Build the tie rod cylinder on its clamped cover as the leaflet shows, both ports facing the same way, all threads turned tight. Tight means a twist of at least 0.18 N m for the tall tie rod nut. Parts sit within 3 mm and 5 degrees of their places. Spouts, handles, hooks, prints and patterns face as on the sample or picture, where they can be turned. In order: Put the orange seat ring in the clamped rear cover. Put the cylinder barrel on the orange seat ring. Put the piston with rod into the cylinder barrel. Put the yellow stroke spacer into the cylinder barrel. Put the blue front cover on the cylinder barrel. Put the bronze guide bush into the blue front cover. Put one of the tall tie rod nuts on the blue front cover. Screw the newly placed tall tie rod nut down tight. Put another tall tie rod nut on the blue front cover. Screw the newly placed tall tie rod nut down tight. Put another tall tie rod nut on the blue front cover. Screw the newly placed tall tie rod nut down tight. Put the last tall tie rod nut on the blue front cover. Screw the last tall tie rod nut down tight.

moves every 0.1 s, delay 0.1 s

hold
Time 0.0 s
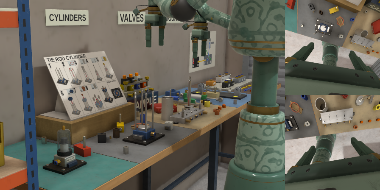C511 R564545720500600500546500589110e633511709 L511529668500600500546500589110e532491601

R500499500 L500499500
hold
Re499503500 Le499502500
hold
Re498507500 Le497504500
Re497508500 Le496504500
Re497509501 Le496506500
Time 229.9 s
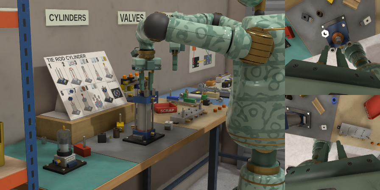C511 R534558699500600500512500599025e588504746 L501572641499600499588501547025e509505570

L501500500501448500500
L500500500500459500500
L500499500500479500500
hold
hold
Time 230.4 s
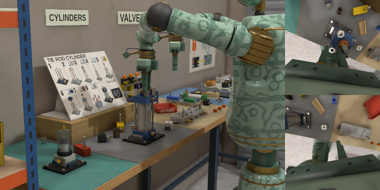C511 R534558699500600500512500599025e588504746 L501573641499600499533501594025e511498572

L501500499500501500482
hold
hold
hold
L501500501500511499500
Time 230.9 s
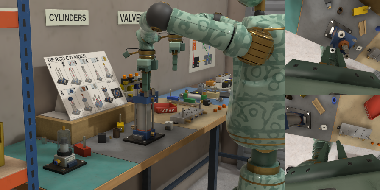C511 R533558699500600500512500599025e588504746 L501573641499600499533501594017e511498571

L501500501500531499500
L501500500500547500500
L501500500500553500500
L501500500500553500500
L501500500499552500500
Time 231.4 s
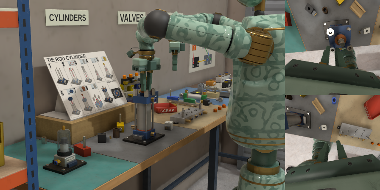C511 R533558699500600500512500599025e588504746 L501573641500600500584500554017e509504570

L501500500499553500500
L500500500500553500500
L500500500500553500500
L500500499500552500500
L500500499500552500500
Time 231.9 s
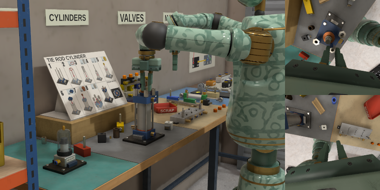C511 R534558699500600500512500599025e588504746 L501572641500600500593500462017e507513569

L500500499499552500500
L500500499499552500500
L500500500499552500500e500521502
L500501500500552500500
L499501500500552500500
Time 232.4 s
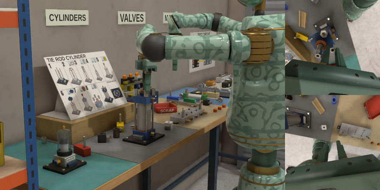C511 R534558699500600500512500599025e588504746 L501572641500600499523499403017e507523569

L499501500500552500500
L499501500500552500500
L499501500500553500500
L500501500500553500500
L500501500500552500500
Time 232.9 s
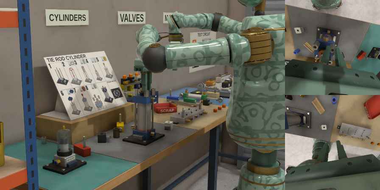C511 R534558699500600500512500599025e588504746 L501572641500600500434500425017e508531570

L500501500499552500500e504520506
L500501500500541500500
L500501500500521500500
hold
hold
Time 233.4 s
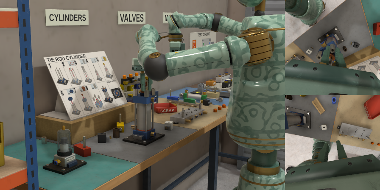C511 R534558699500600500512500599025e588504746 L501572641500600499402500481017e509539572

hold
L500501500500500500510
L500501500500500500508
hold
hold
L501499500500488500500
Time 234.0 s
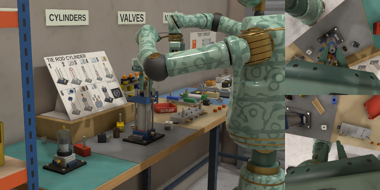C511 R533558699500600500512500599025e588504746 L501573641500600499402500481025e509539572

L501498500500468500500
L501498500500453501500
L501498500501448501500
L500498500501448500500
L500498500501447500500e498485497
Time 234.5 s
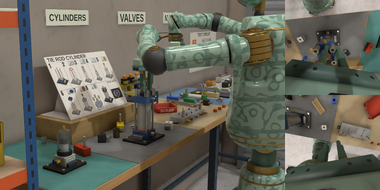C511 R533558699500600500512500599025e588504746 L501572641499600499428499430025e508532570

L500499500500448500500
L501499500500448500500
L501499500501447500500
L501499499501447500500
L500499499500448500500
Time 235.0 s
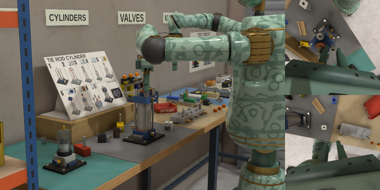C511 R534558699500600500512500599025e588504746 L501572641500600499516499401025e507523569

L500499500500448500500
L501499501501448500500
L501499500501448500500
L500499499500448500500
L500499500500448500500
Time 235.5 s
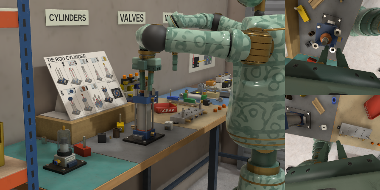C511 R534558699500600500512500599025e588504746 L501572641500600500589500455025e507514568

L500499500501448500500
L501500500501448500500
L501500500501448500500
L501500500500447500500
L501500500500447500500
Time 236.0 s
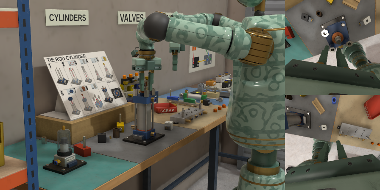C511 R534558699500600500512500599025e588504746 L501572641499600500589501546025e509505570

L500500500501448500500
L500500500501460500500
L501499500500479500500
L501499500
hold
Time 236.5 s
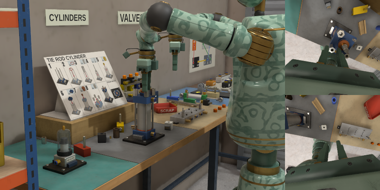C511 R534558699500600500512500599025e588504746 L501573641499600499532501595025e511498572

L500500499501501500482
hold
hold
hold
hold
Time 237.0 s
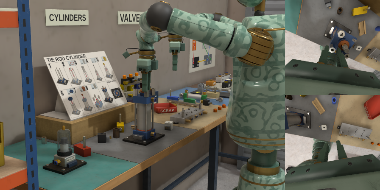C511 R533558699500600500512500599025e588504746 L501573641499600500533500595017e511498571

hold
L501500501499511500500
L501500500499531500500
L501500500499547500500
L501500500499552500500
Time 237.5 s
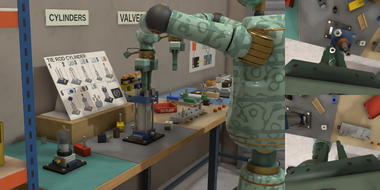C511 R533558699500600500512500599025e588504746 L501573641499600499558501581017e510500571

L501500500499553500500
L501500500499553500500
L501500500499553500500
L500500500499553500500
L500500500500552500500
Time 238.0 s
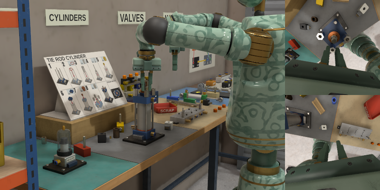C511 R533558699500600500512500599025e588504746 L501573641499600499600501499017e508509569

L500500499500552500500
L500500499500552500500
L500500499499553500500
L500500500499552500500
L500501500499552500500
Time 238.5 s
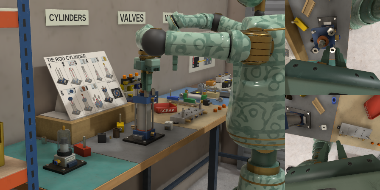C511 R534558699500600500512500599025e589504746 L501573641500600499557500418017e507518568

L500501500500552500500
L499501500500552500500e501521502
L499501500500552500500
L499501500499553500500
L500501500499553500500
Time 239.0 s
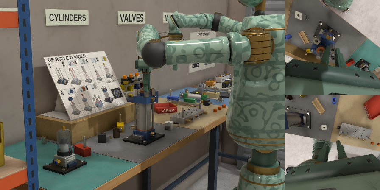C511 R534558699500600500512500599025e588504746 L501572641500600500467500405017e507528569

L500501500500553500500
L500501500500552500500e503520505
L500501500500552500500
L500501500500541500500
L500501500500521500500
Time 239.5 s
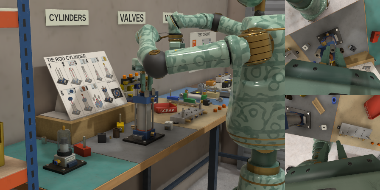C511 R534558699500600500512500599025e588504746 L501572641500600499404500471017e509536571

hold
hold
L500501500500500500510
L500501500500500500508
hold
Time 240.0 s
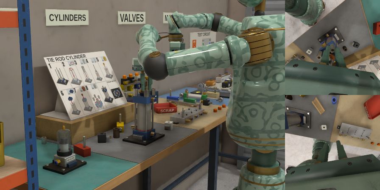C511 R534558699500600500512500599025e588504746 L501573641500600499402500481026e509538572

hold
L501499500500496500500
L501499500500478500500
L501498500500459500500
L500498500500450500500e497484496
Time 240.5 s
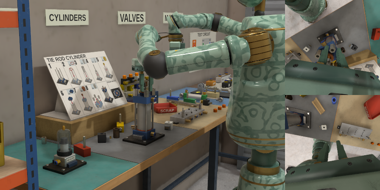C511 R534558699500600500512500599025e588504746 L501573641500600499408500461025e509537571

L500498500501448501500
L500498500501448501500
L501498500501447500500
L501499500500448500500
L501499500500448500500
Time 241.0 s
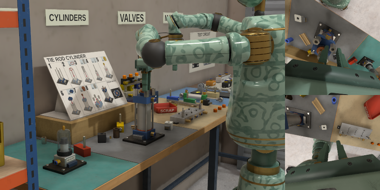C511 R534558699500600500512500599025e588504746 L501572641499600500478500403025e507528569

L500499500501448500500
L500499499501448500500e500487498
L500499499501448500500
L501499500500447500500
L501500500500448500500
